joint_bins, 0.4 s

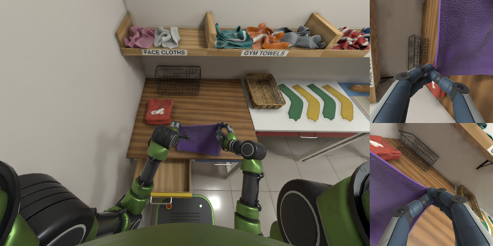R joints 11 -22 134 39 -83 19, 491 -193 997, 93 9 -36, 31 -72 62, 0, tips 0 -3 144, 12 1 146, -12 5 147. L joints -29 -7 131 -3 -104 21, 495 39 999, 85 -16 -51, -51 1 -86, 0, tips 0 1 144, 12 -5 148, -12 -4 145. Torso joints 647. Base. Head 0 57. Camera 101 0 1639, 54 0 -84, 0 -100 0

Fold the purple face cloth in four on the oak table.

128 150 101 126 113 126 0 128 128 128 128 128 128 128 128 128 141 144 98 139 129 119 0 128 128 128 128 128 128 128 128 128 128 128 128 128 128 128
